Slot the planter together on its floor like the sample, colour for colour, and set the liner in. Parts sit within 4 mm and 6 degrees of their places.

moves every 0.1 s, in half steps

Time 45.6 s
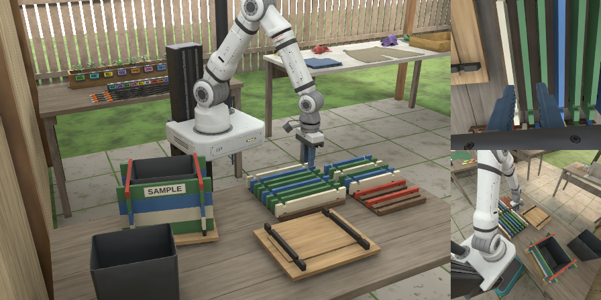C524 R573674600501600499462501592024e531539633

R500544500
R498562499
R498576499
R500584500
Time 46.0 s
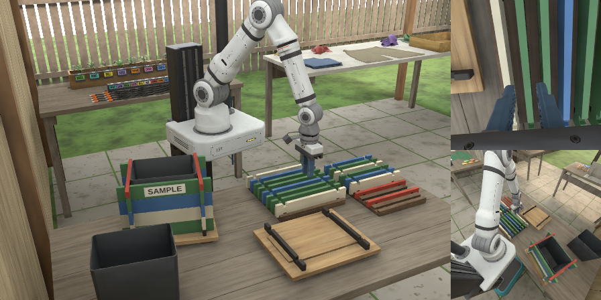C524 R573687600501600500462501592024e538546627

R500584500500500500500
R500576500
R501562498
R500548500
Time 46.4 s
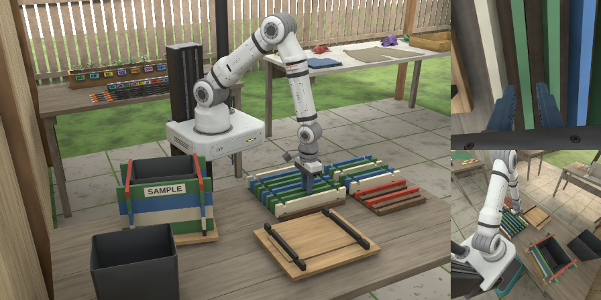C524 R573703600500600500462500592024e547557620

R500530500
R500516500
R500506500
hold
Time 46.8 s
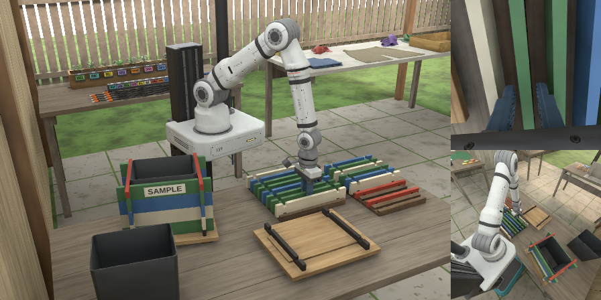C524 R573708600501600500462501592024e549561619

hold
R500498500500500500476
hold
R500500500
hold
